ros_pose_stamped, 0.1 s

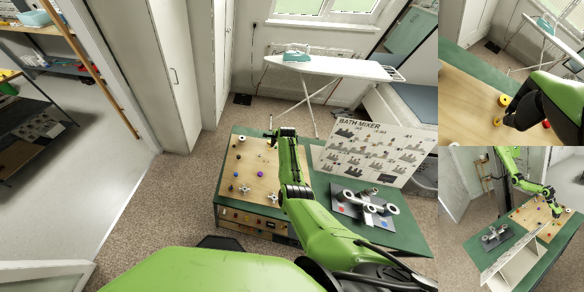R 674 -257 64, 0 0 -100, 97 -25 0, 0, tips 15 36 125, 17 51 125, 6 44 69, -10 40 61. Base. Camera 124 6 734, 60 5 -80, 9 -100 0
pose: {position: {x: 0.6739, y: -0.2574, z: 0.0643}, orientation: {x: -0.790, y: -0.613, z: 0.000, w: 0.000}}
gripper: {position: 0.0000}
thumb: {thumb_x: 0.0146, thumb_y: 0.0360, thumb_z: 0.1247}
index: {index_x: 0.0166, index_y: 0.0514, index_z: 0.1255}
middle: {middle_x: 0.0061, middle_y: 0.0435, middle_z: 0.0689}
ring: {ring_x: -0.0099, ring_y: 0.0405, ring_z: 0.0611}
base: {forward: 0.0000, left: 0.0000, turn_left: 0.000}

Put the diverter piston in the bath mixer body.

pose: {position: {x: 0.6735, y: -0.2581, z: 0.0681}, orientation: {x: -0.791, y: -0.611, z: 0.000, w: 0.000}}
gripper: {position: 0.0003}
thumb: {thumb_x: 0.0157, thumb_y: 0.0464, thumb_z: 0.1217}
index: {index_x: 0.0174, index_y: 0.0466, index_z: 0.1238}
middle: {middle_x: 0.0061, middle_y: 0.0435, middle_z: 0.0660}
ring: {ring_x: -0.0099, ring_y: 0.0405, ring_z: 0.0595}
